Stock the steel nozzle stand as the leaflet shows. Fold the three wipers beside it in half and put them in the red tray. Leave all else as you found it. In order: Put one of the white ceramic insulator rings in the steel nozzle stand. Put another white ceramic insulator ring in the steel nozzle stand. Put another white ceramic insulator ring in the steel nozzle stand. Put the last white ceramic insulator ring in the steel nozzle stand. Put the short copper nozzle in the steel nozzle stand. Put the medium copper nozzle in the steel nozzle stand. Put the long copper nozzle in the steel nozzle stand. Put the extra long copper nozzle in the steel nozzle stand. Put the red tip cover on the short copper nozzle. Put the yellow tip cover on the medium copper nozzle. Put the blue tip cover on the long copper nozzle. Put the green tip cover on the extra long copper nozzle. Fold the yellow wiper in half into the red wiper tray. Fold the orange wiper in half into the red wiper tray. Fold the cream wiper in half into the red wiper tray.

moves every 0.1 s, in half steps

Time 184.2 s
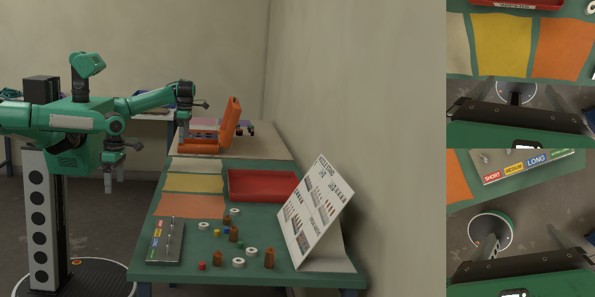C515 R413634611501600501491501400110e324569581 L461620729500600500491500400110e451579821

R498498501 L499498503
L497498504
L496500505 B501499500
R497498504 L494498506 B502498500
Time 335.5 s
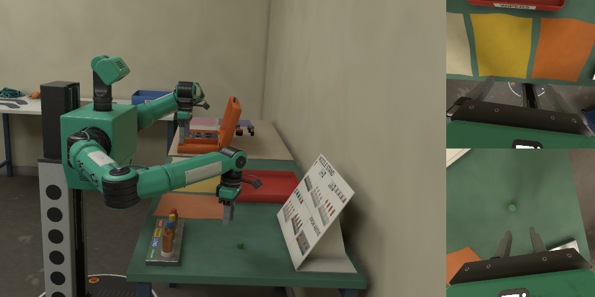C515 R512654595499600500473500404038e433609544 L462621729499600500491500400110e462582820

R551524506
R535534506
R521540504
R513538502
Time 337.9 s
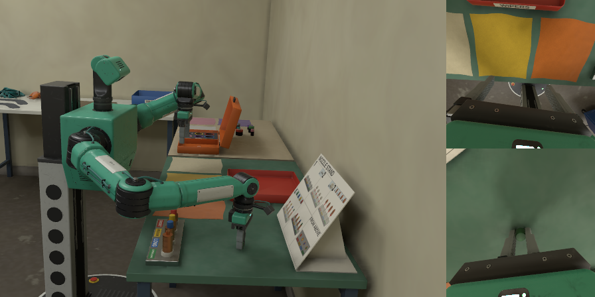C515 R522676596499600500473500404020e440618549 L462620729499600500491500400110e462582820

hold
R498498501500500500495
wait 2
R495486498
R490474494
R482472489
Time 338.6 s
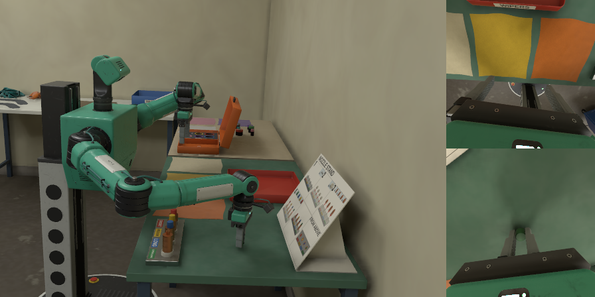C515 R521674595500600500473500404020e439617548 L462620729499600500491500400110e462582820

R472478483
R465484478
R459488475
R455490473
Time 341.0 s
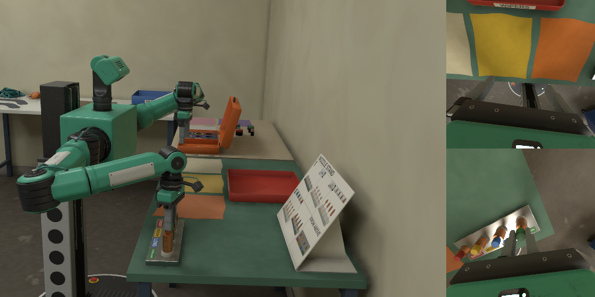C515 R465650569500600500473500404020e381608529 L462620729499600500491500400110e463582820

hold
R498498501
hold
hold
R498502501
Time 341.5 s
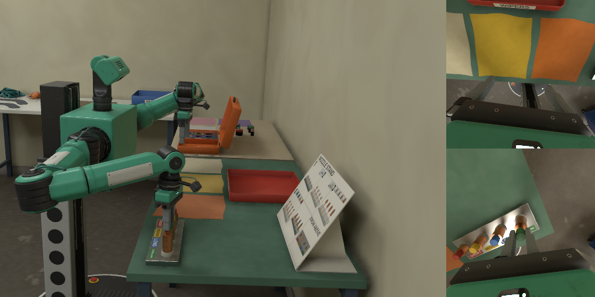C515 R464650569500600500473500404020e380608529 L462620729499600500491500400110e463582820

R498506501
R498510501
R498512501
R498514501
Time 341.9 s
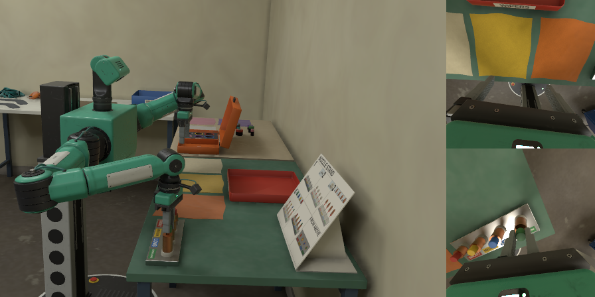C515 R464652569500600500473500404020e380608529 L462620729499600500491500400110e463582820

R498514501
R498512501
R498508501
R498506501
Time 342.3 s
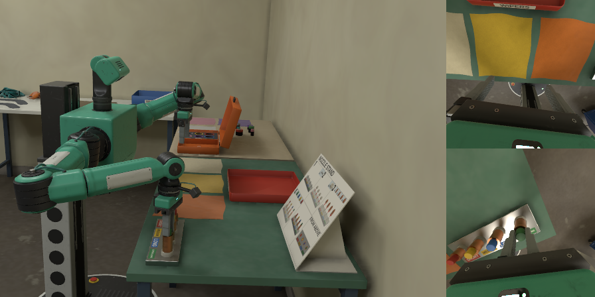C515 R464654569500600499473499404020e379608529 L462620729499600500491500400110e463582820

hold
hold
R498502501502500499518
R498500501
R498498501500500500500
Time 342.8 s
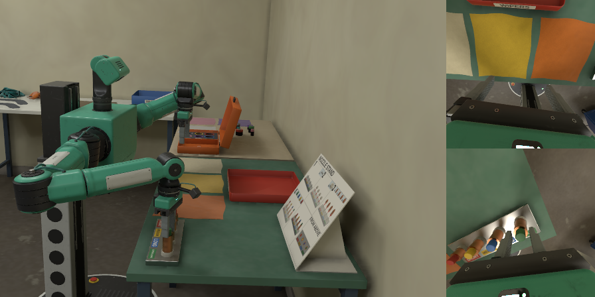C515 R464655569500600500473500404038e379608529 L462621729499600500491500400110e463582820

hold
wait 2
R499498503
hold
hold
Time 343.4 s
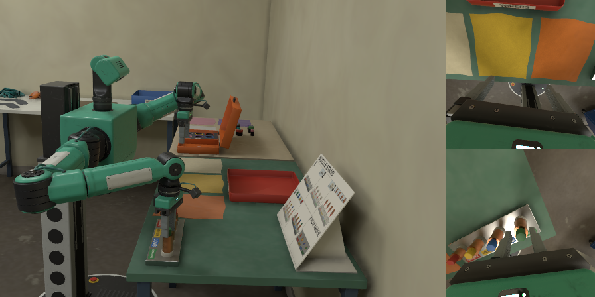C515 R464655569500600500473500404038e379608529 L462620729499600500491500400110e463582820

hold
R498488501 L497502499500494500500
R498478501 L498504497500488500496
R498472501 L498504497500484500500
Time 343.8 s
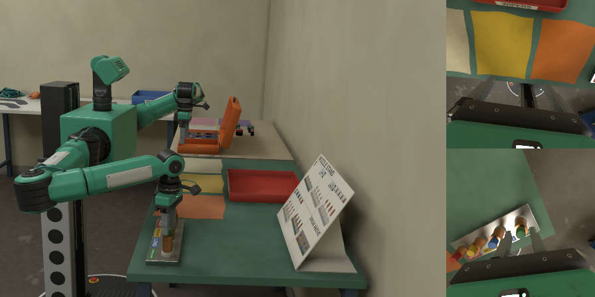C515 R464652569500600500473500404038e380608529 L462621728499600500497500400106e463582820

R498470501 L498504497500482500497
R498468501 L500506496500480500500
R498464501 L500506496499478498497
R497462504 L499506494499478498500
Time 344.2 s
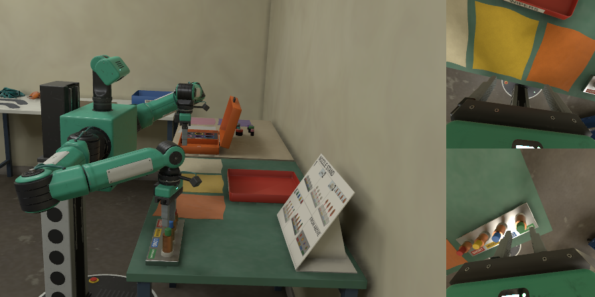C515 R464645569500600500473500404038e381608529 L462623727500600500513500401101e464582819

R497462506 L498506492500476500497
R498466517500506500500 L498508492500474500500
R498474529500512500500 L501508493500474500497
R495486540500516500500 L501508493500472500500
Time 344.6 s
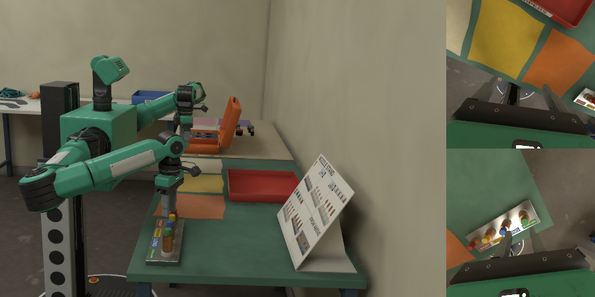C515 R464639573500600500467500406038e384607529 L462624725499600500532500405095e465581817

R493494545500520500500e523492501 L498508492500470500496e506498494
R493498550500522500500 L498510492499470498500e502490495
R495498549500522500503 L500510491499470498497
R494502551500522500500 L500510491500468500500
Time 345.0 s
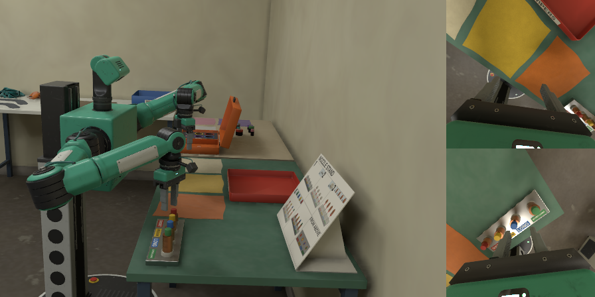C515 R463638584500600500452500412041e389606529 L462627723500600500553500415088e466579815

R493502552500522500500 L500510491500468500496
R493500552500522500500 L500510491500468500500
R494498554500524500500 L499510489500466500496
R495498556500524500500 L499510489499466498500
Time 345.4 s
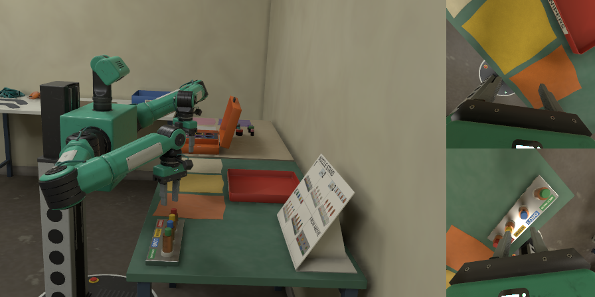C515 R462639595500600500437500422041e396605530 L462629720500600500572501431080e467578813

R494500554500524500503 L500510491499466498496e502490492
R494500554500524500500 L500510491498466501500e502492492
R494500554500524500500 L499510489498468501496e506494490
R495500556500524500500 L499510489500466500500
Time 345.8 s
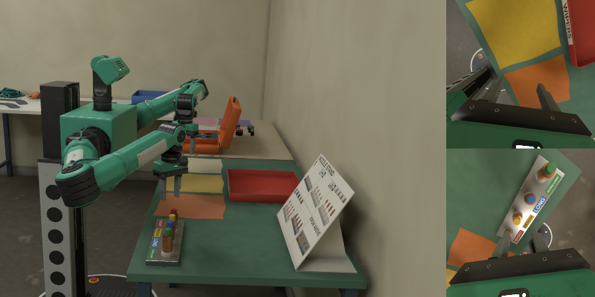C515 R461639607500600499424500435044e406604532 L463632718499600500588501452072e468576811

R494500554500524500500 L499510489499466498496
R493500552500524500500 L500510491499466498500
R493500552500524500500 L500510491500468500497
R494500551500522500503 L499510489500468500500
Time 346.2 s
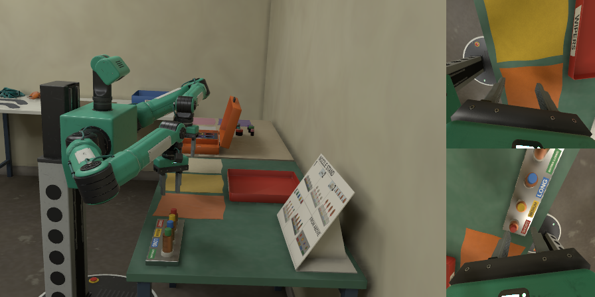C515 R460640618500600499414499449044e417603536 L463634715500600500597500475065e470575808

R494500551502522499500 L499510489500468500497
R495500549502522499500 L500510491500470500500
R494500547500520500500 L500508491500472500497e503490489
R493500545500520500500e545486527 L498508492500472500500
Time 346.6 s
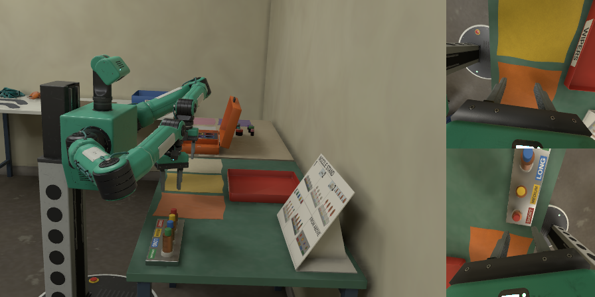C515 R459640629500600500407500464047e428602541 L463637713499600500600501498059e471573805

R494500542500518500500 L498508492500474500497
R496498541500518500500 L498506492499482498500
R496500539500518500503 L500506491499492498500
R495500537500516500500 L499506494500498500500
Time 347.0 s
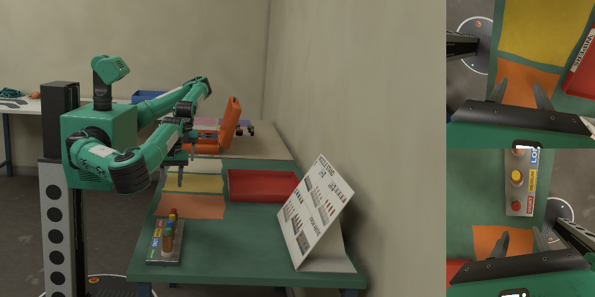C515 R458640638500600500403500477050e437599547 L463639711500600500600500509056e472572803

R496500534500514500500 L499506494500500500496
R495500532500514500500 L499506494
R496500530500514500500 L499506494
R497498527500512500500 L497504495
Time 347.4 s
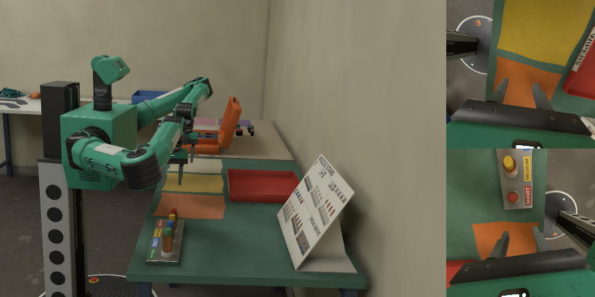C515 R458641644499600500401499487050e444598552 L463640710500600500600500509052e473573801

R497498523502510499500 L498504497
R496498514
R497498504499502498500 L497500499500500500497
L497498499500500500497
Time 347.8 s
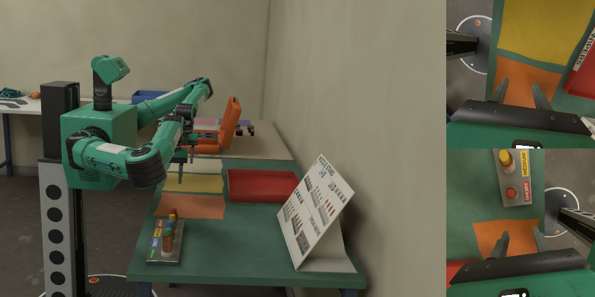C515 R457640647500600500400500491050e447597555 L463641709500600500600500509049e474573800

R498500501500500500500
hold
R498498501
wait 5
L497498502
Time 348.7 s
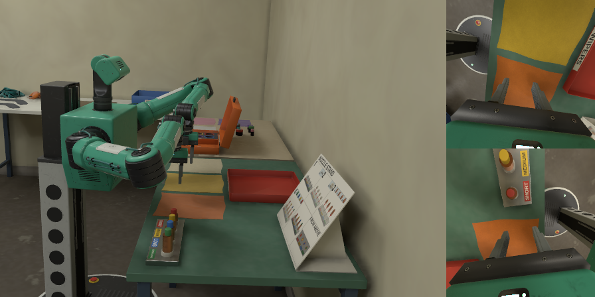C515 R457640647500600500400500491050e447597555 L463641709500600500600500509049e474573800

hold
hold
hold
B500503501
B502512503
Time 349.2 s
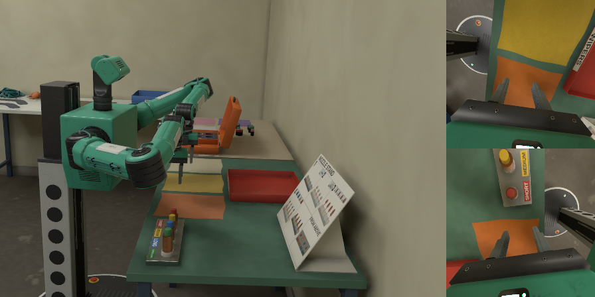C515 R457641647500600500400500491050e447597555 L463640710500600500600500509049e474573801

B503524506
B505537510
B506547513
B507555515
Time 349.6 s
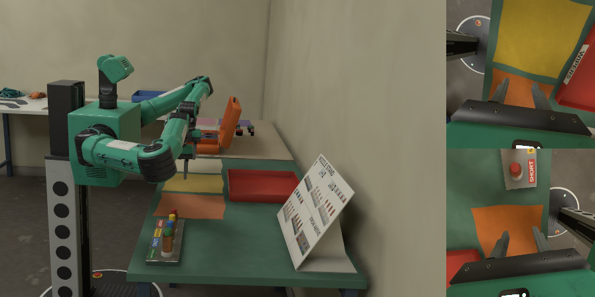C515 R462641664500600500401500488050e454597572 L466640727500600500599500512049e474573819

B507560516
B507562516
L496498497 B507561516
B507557515
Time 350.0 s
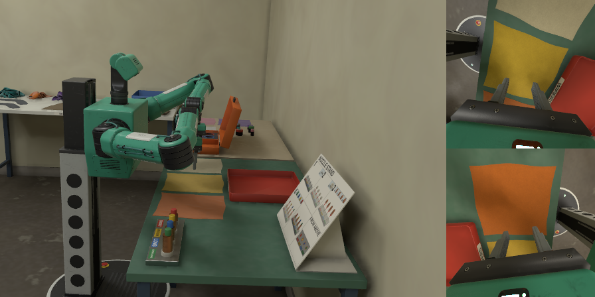C515 R469640695500600500401500483050e465597602 L470641758500600500599500517049e473573849

B506551514
B505543512
B504533509
B502520505
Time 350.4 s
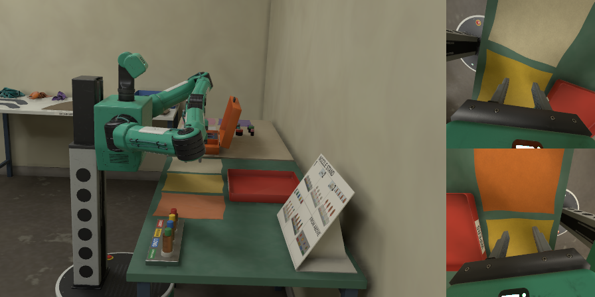C515 R473640718500600499402500480050e472597625 L472641781500600500598500520049e472573872

hold
hold
hold
hold
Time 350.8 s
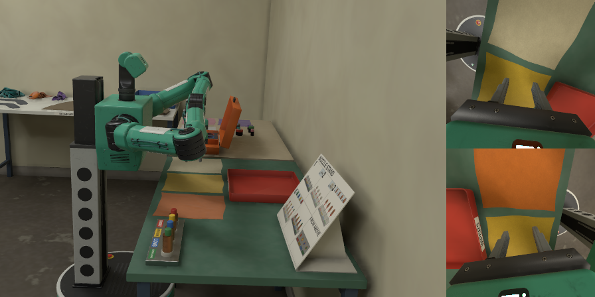C515 R473641719500600500402500479050e473597627 L471640782500600500598500520049e472573874

hold
hold
hold
hold
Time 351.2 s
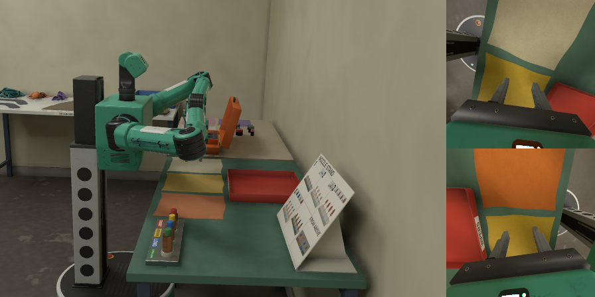C515 R473640720500600500402500479050e473597627 L471641782500600500598500521049e471573874

R498512501 L498512497
R498524505 L500526496
R498534508 L499534494
R496542509 L498540492
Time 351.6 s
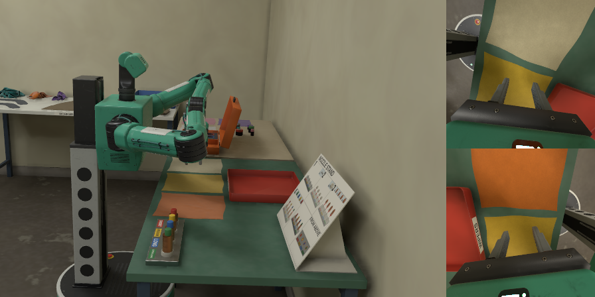C515 R473645721500600500402500479050e474600628 L472645781500600500598500521049e474575873

R496546509 L500546491
R499550510 L499550489
R499554510 L499554489
R497554511 L499554489e520526482
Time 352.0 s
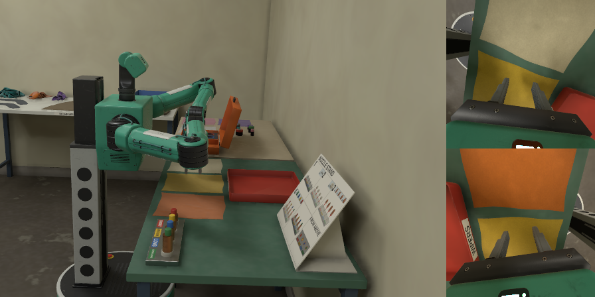C515 R473657723500600500402500479050e476607629 L472657779500600500598500520049e478581869

R497554511 L500554491e518524483
R498552508 L500552491
R498548505e501526502 L499548494
R499544503e500518500 L498544497
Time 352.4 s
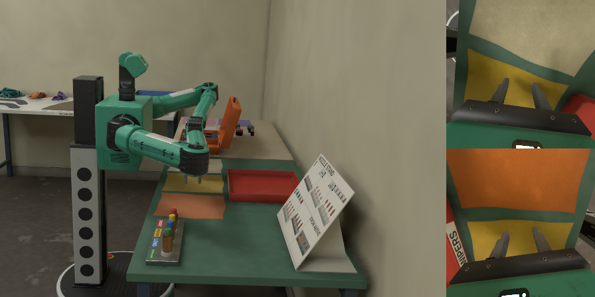C515 R473668724500600500402500479050e477613631 L472668777500600500598500520049e482587865

R497536504e501518502 L499536498
R497530502 L498530501
R498520501 L498520501
R498512501 L497512499
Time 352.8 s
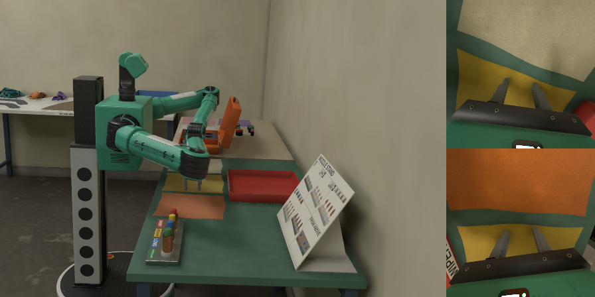C515 R473676725500600500402500479050e477617631 L472675777500600500598500520049e484591864

R498506501 L497508499
R498504501 L498506501
R498504501
hold
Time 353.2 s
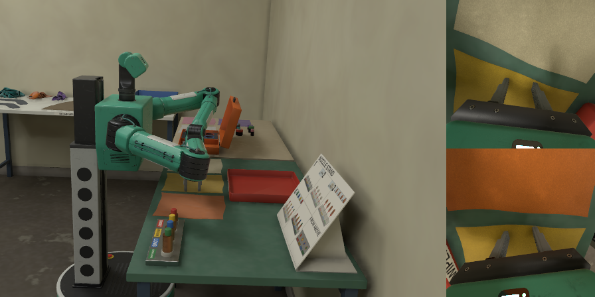C515 R473676725500600500402500479050e477617631 L472677777500600500598500520049e484592864

hold
L500502500
hold
L500502500
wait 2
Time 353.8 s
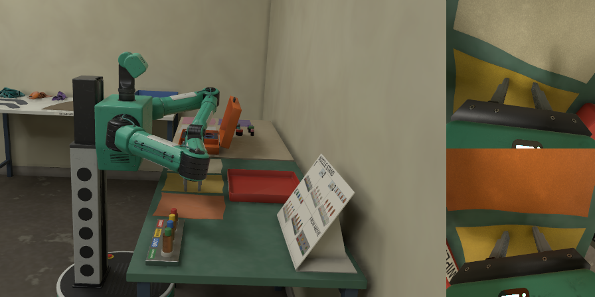C515 R473676725500600500402500479050e477617632 L472677777500600500598500520049e484593864

R498504501500500500495 L500502500500500500496
hold
hold
L497502499
R497504499500500500494 L497502499500500500495
